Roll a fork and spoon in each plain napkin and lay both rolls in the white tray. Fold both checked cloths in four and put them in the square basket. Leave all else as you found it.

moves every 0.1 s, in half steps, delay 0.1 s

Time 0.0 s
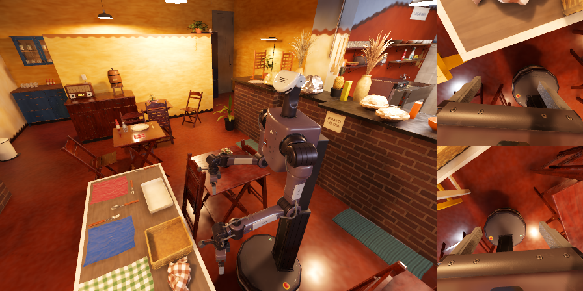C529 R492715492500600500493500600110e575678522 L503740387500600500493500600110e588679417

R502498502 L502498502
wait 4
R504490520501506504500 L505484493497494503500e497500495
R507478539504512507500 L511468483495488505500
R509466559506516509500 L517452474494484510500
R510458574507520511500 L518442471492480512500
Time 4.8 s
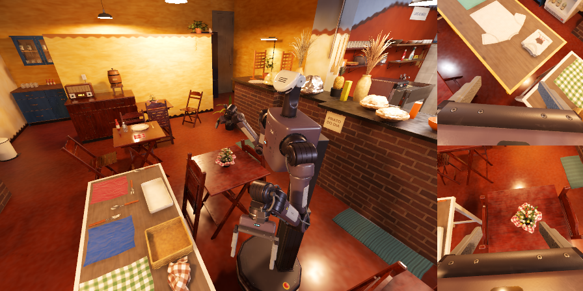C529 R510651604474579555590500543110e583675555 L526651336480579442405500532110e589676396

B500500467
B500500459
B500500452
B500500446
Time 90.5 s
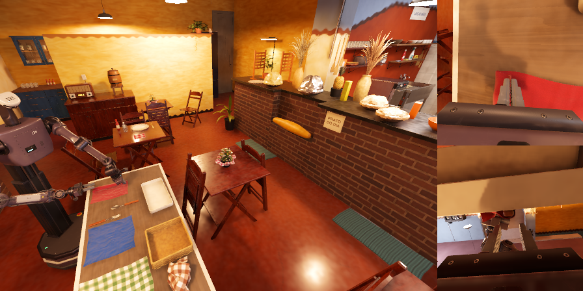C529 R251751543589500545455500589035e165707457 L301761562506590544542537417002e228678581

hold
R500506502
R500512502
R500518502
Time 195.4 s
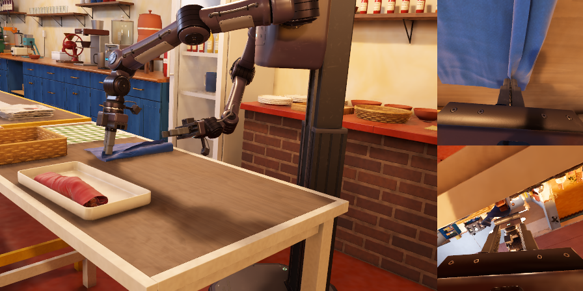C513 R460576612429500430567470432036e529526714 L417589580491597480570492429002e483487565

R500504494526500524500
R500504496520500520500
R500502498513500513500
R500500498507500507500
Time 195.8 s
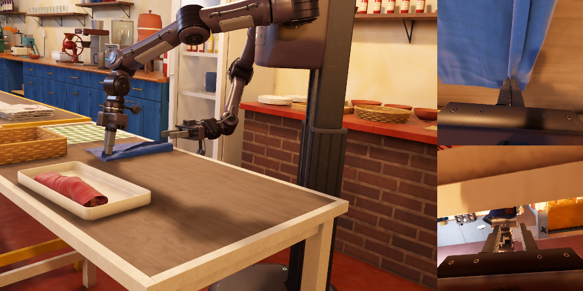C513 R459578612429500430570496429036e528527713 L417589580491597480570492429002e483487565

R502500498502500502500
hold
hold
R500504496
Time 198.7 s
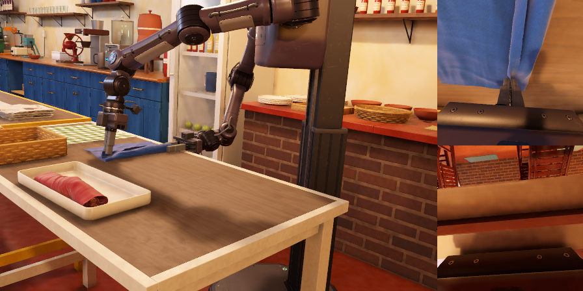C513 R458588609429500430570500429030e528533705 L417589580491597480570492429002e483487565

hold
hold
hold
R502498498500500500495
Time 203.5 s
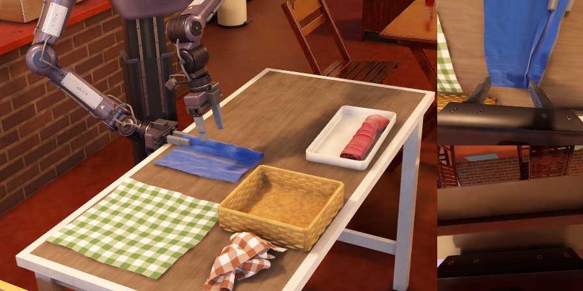C527 R463725697587499450550500587018e352669739 L480704664519598489550500586073e500610732

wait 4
L501498503
hold
L501498503
hold
hold
R497498503
R493496506502500501500
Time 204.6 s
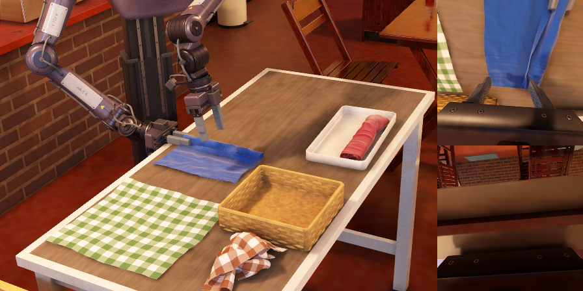C527 R463725697587499450550500587018e352669739 L480705663518598489550500586073e500610732

R493496506513500494500
R495494502524500487500
R496492500528500482500
R498492499530500483500
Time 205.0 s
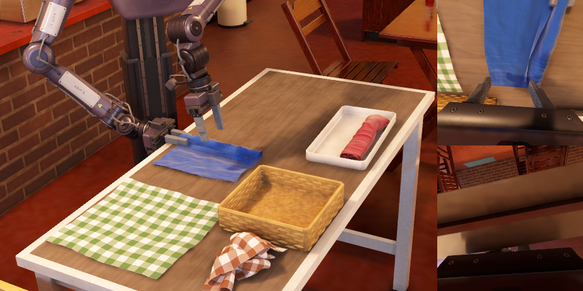C527 R462724698587500450550486586018e350668740 L480705663518598489550500586073e500610732

R501494498530500483500
R499492497530500483500
R498492499529500485500
R499494497529500485500
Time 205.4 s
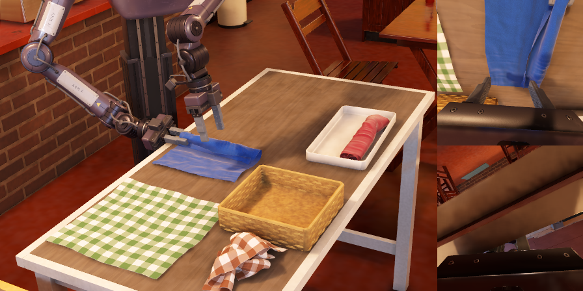C527 R461723697587500450546460579018e349668741 L480705663518598489550500586073e500610732

R499496497529500485500
R497494497530500483500
R497494497530500483500
R498496499529500485500e497498497
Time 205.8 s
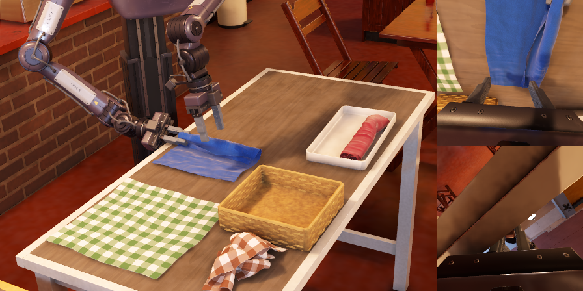C527 R461722696587501450540438568018e347668742 L480705663518598489550500586073e500610732

R499496497529502485500
R498496495529502485500
R497496497529500485500
R497496497529500485500
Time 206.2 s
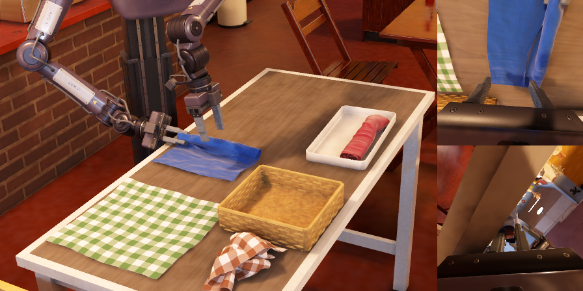C527 R460721694587502450532420551018e346667743 L480705663518598489550500586073e500610732

R499498497530500483500
R499500497530502483500
R497500497529502485500
R497498497529500485500
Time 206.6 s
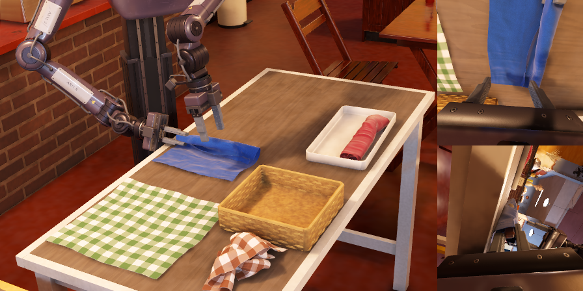C527 R459721693587503450521407531018e345667744 L480705663518598489550500586073e500610732

R497498497529500485500
R497500497529502485500
R499502497530502483500
R499500497530502483500
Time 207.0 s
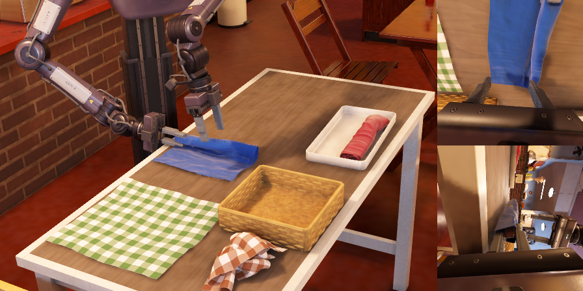C527 R458722692587504450509401509018e344667746 L480705663518598489550500586073e500610732

R497498497529502485500
R497496497530500483500
R499496497528500482500
R498496495528502482500
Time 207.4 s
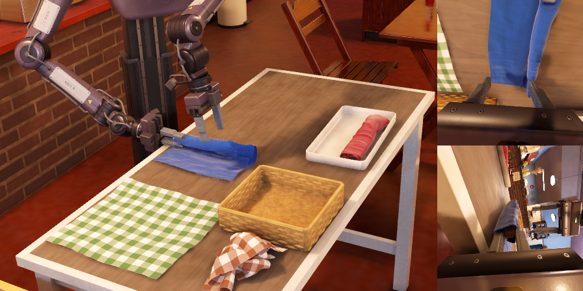C527 R458722691587504450498401488018e344668747 L480705663518598489550500586073e500610732

R499498497530502483500
R499496497528502482500
R499496497528500482500
R497498497528500482500
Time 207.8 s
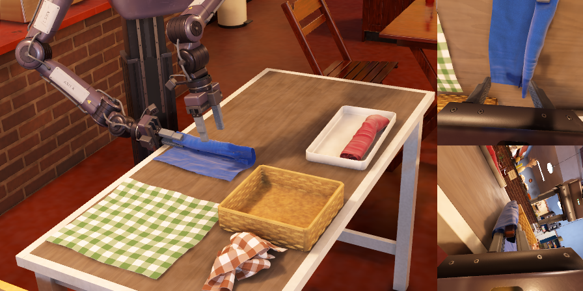C527 R457721690586503450483408464018e344668749 L480705663518598489550500586073e500610732

R497500497528502482500
R497500497528502482500
R497498497528500482500
R499498497528500482500
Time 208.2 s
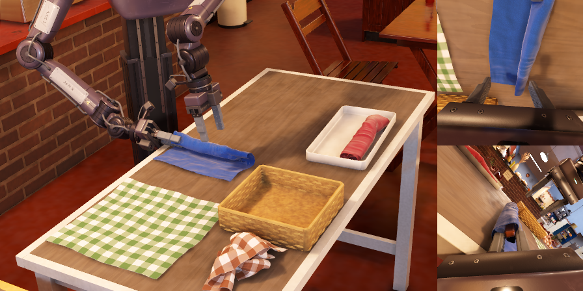C527 R456721688587502450470421446018e344669751 L480705663518598489550500586073e500610732

R499500497528500482500
R499502497530500483500
R498500495528500482500
R497502497528500482500
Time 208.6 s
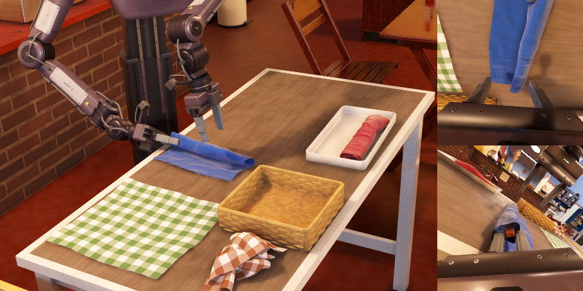C527 R456722687587501450461440430018e345670753 L480705663518598489550500586073e500610732

R497502497528500482500
R498502499528500482500
R500502500530500483500
R499502497530500483500
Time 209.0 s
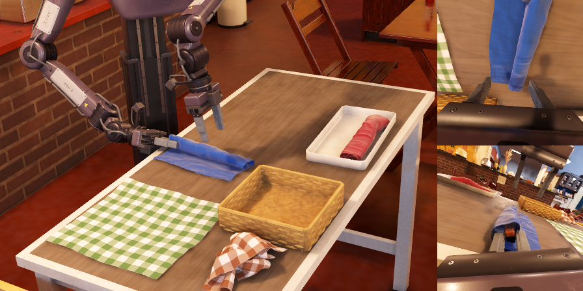C527 R455723686587500450454463419018e346671755 L480705663518598489550500586073e500610732

R499504497528500482500
R498504499528500482500
R500504500530500483500
R498504499527500484500
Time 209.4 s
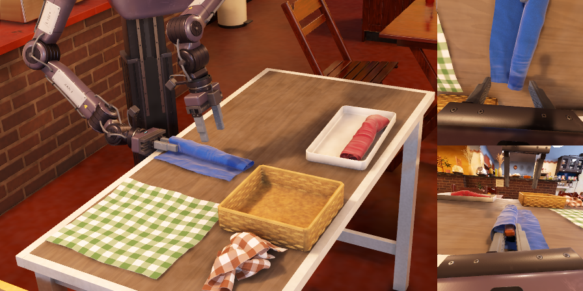C527 R455724685587500450451488414018e347672757 L480705663518598489550500586073e500610732

R499502502516500491500
hold
hold
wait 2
R502496501511500493500
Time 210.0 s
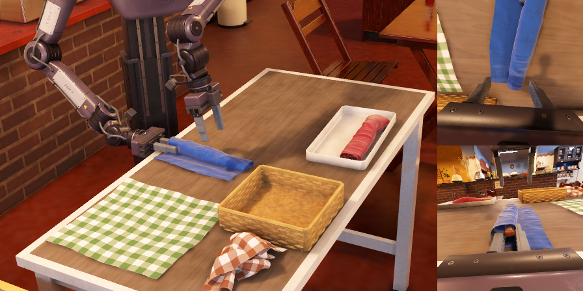C527 R454724685587500450450500413018e348672758 L480705663518598489550500586073e500610732

R500492500524500486500
R498492499530500483500
R498492499530500483500
R498492499530500483500e500500500
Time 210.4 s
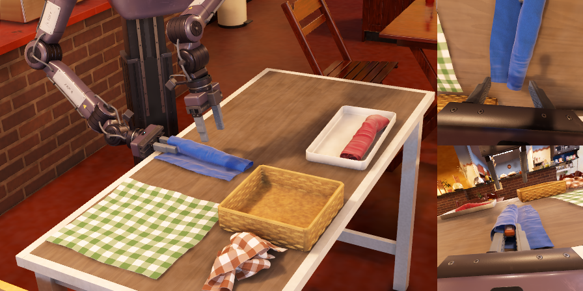C527 R454723685587500450451517415018e348673760 L480705663518598489550500586073e500610732

R499492497529500485500
R499492497529500485500
R499494497530500483500
R499494497530500483500
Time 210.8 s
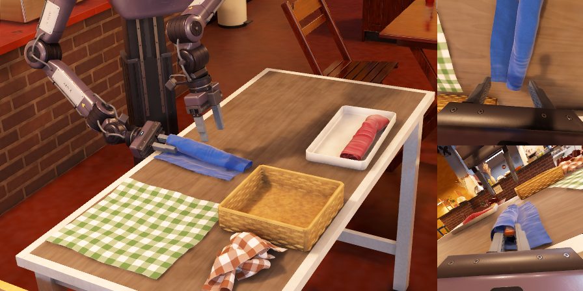C527 R454722684587501450454542422018e348672761 L480705663518598489550500586073e500610732

R499494497529500485500
R499494497529500485500
R497494497529500485500
R497496497529500485500
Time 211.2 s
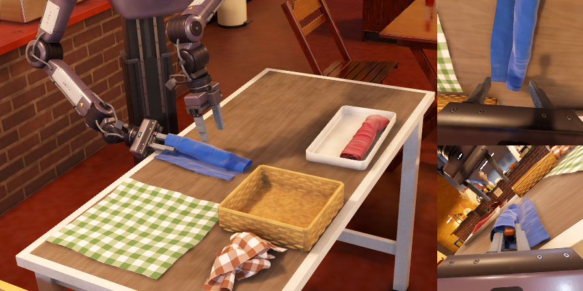C527 R453721683587501450461564434018e349673763 L480705663518598489550500586073e500610732

R497498497529502485500
R499498497529502485500
R499496497530500483500
R497496497530500483500
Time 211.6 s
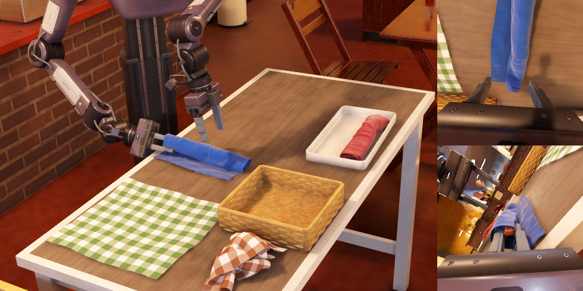C527 R452721682586503450469582451018e350673765 L480705663518598489550500586073e500610732

R497498497529500485500
R497498497529502485500
R499500497530502483500
R499500497530500483500
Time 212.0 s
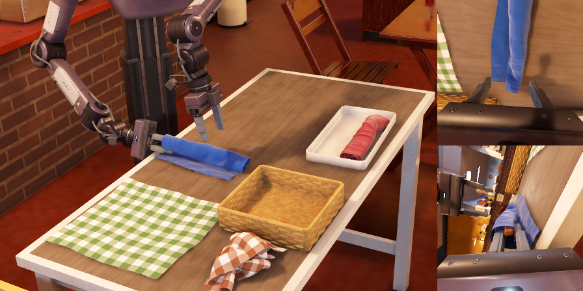C527 R452721680587503450480594472018e351674766 L480705663518598489550500586073e500610732

R497500497529500485500
R498500495529502485500
R499500497530502483500
R497498497530502483500
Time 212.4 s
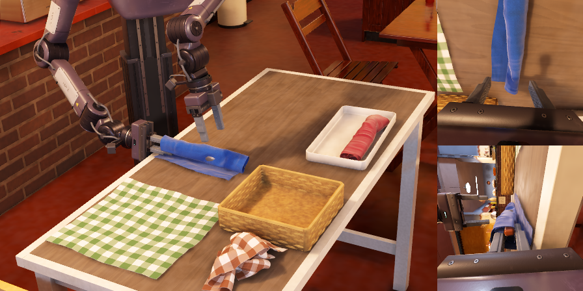C527 R451721679587504450492600494018e353675767 L480705663518598489550500586073e500610732

R499496497530500483500
R499494497528500482500
R497496497528502482500
R497496497528502482500
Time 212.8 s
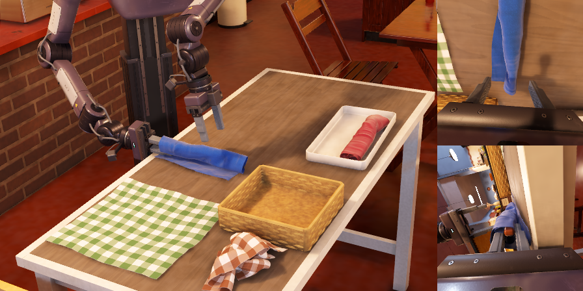C527 R451721678587504450506598517018e355676768 L480705663518598489550500586073e500610732

R499496497528502482500
R497496497528502482500
R497498497528500482500
R499498497528500482500
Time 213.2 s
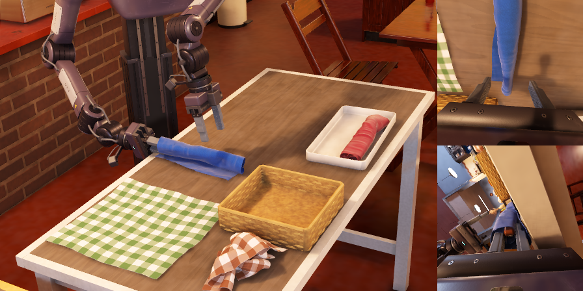C527 R450721677586503450519591538018e357677770 L480705663518598489550500586073e500610732

R498498495528502482500
R497500497528500482500
R497500497528500482500e507502492
R499498497528500482500
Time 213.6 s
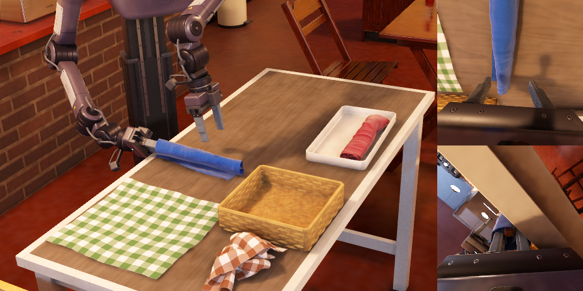C527 R449721676587502450531577557018e360678770 L480705663518598489550500586073e500610732

R499500497528500482500
R499502497528502481500
R499502497528502482500
R499502497530500483500
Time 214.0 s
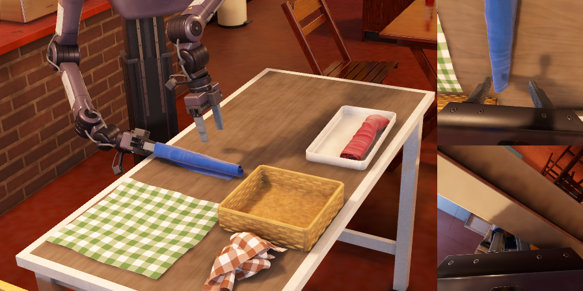C527 R448721674587501450541557571018e362678769 L480705663518598489550500586073e500610732

R497502497530500483500
R499502497528500482500
R499502497528500482500
R498502499528500482500
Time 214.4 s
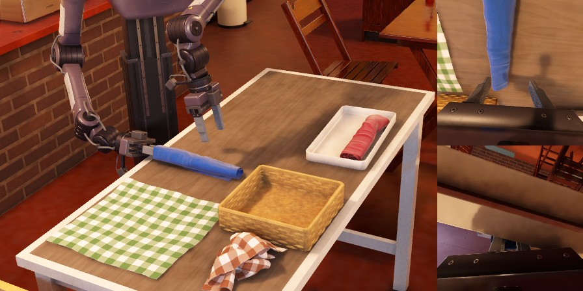C527 R448722673587500450547534581018e365679769 L480705663518598489550500586073e500610732

R498504499528500482500
R500504500530500483500e526506493
R500504500527500484500e534506495
R500502500516500491500
